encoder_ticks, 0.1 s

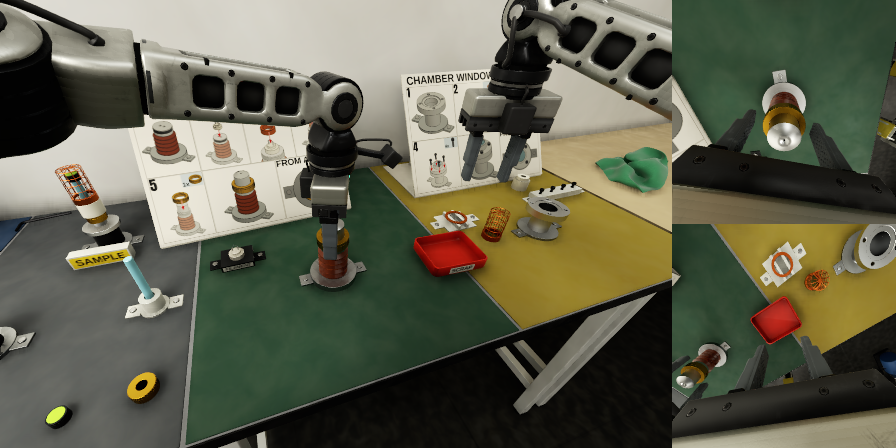R joints 100 25 -81 57 -90 106 -148, 567 -199 183, 0 0 -100, 0 -100 0, 46. L joints 110 12 -113 76 114 -78 -33, 499 42 94, 0 0 -100, -100 -1 0, 76. Torso joints 347. Base. Head 5 37. Camera 127 7 395, 80 6 -60, 8 -100 0
3186,2335,1126,2698,1027,3255,370,46,3303,2190,757,2911,3350,1161,1673,76,347,0,0,2048,2100,2466

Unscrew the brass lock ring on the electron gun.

3186,2335,1126,2698,1027,3255,370,46,3304,2190,757,2912,3350,1162,1679,42,347,0,0,2048,2099,2464
